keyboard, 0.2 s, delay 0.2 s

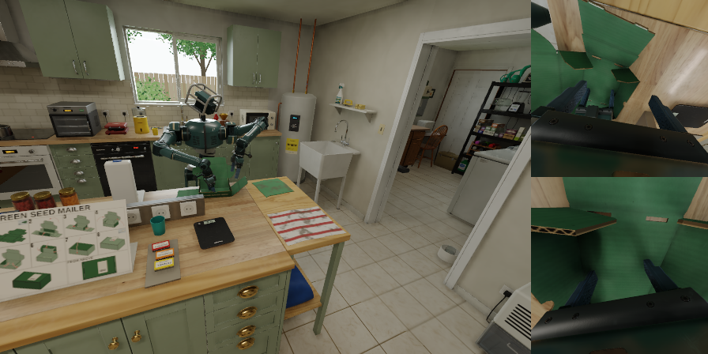R -324 753 1357, 17 98 10, -52 0 86, 82. L -171 608 1363, -23 97 -11, 36 -2 -93, 110. Base. Camera 770, 3 42 91, 100 -6 0

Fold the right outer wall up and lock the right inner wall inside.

R> d1 x1 L> d1
